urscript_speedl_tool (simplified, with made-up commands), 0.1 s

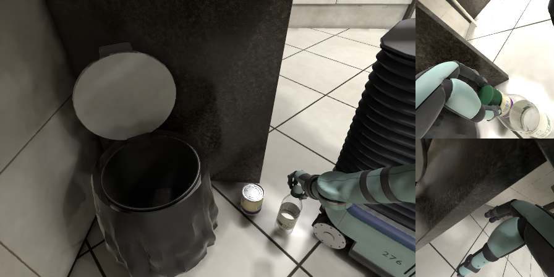R 236 136 756, 0 100 0, -73 0 68, 81, tips 13 -10 103, 18 89 104, 3 90 105. L 268 653 488, -4 99 13, 29 14 -95, 28, tips 13 -18 104, 18 -58 105, 3 -58 105. Camera 884, -1 66 75, 100 2 0

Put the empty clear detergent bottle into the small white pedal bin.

right: speedl(in_tool([0.000, 0.000, 0.000, 0.00, 0.00, 0.00]), a=5)
right: rq_move(0)
right: set_thumb([0.000, 0.000, 0.000])
right: set_index([0.000, 0.000, 0.000])
right: set_middle([0.000, 0.000, 0.000])
left: speedl(in_tool([-0.009, -0.006, -0.069, 0.00, 0.00, 0.00]), a=5)
left: rq_move(213)
left: set_thumb([0.000, 0.000, 0.000])
left: set_index([0.000, 0.000, 0.000])
left: set_middle([0.000, 0.000, 0.000])
